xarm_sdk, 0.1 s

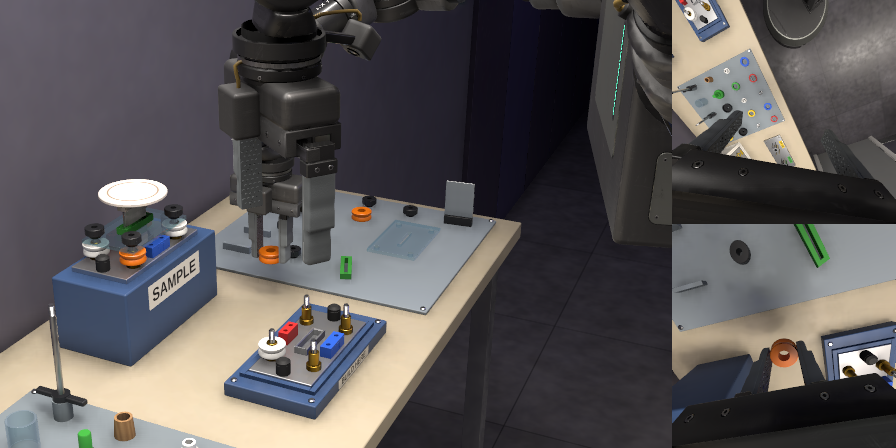R 561 -249 74, 0 0 -100, -96 27 0, 34. L 419 359 400, 0 0 -100, -61 79 0, 110. Camera 268 1093 728, 13 -90 -41, -99 -15 1
right.set_servo_cartesian([561.3, -249.2, 73.8, -179.7, 0.0, -105.8])
right.set_gripper_position(266)
left.set_servo_cartesian([419.3, 359.2, 399.9, -179.8, -0.1, -142.3])
left.set_gripper_position(850)

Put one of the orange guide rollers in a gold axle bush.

right.set_servo_cartesian([538.5, -197.2, 80.5, -180.1, 0.0, -105.8])
right.set_gripper_position(195)
left.set_servo_cartesian([419.6, 359.6, 399.7, -179.8, -0.1, -142.3])
